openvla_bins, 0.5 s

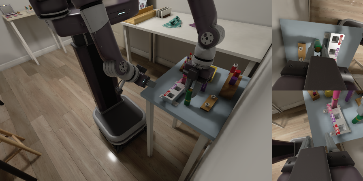R 58 -41 648, 57 17 80, 65 50 -57, 51. L 225 6 578, -6 80 60, -66 -48 57, 24. Base. Camera 490, -7 -73 -68

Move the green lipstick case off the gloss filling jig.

128 128 128 128 128 128 139 89 75 141 128 128 128 1 128 128 128
